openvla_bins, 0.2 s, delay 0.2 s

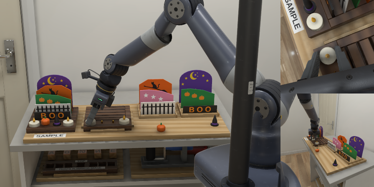R -178 90 1669, -43 84 33, 5 -34 94, 35. Camera 708, -1 -94 -34

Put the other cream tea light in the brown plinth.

128 128 128 128 128 128 109
